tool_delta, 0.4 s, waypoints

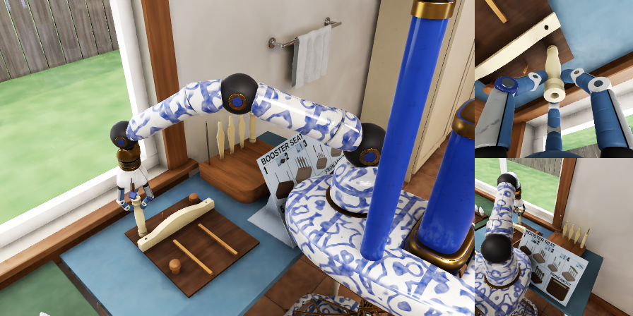R -324 728 858, -7 100 7, -96 -9 27, 23, tips 0 -19 147, 17 10 148, -17 10 147. Base. Camera 867, -2 55 83, 100 3 0

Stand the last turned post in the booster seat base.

R500501495500500500483t500511495i484491491m516491491 B500500500
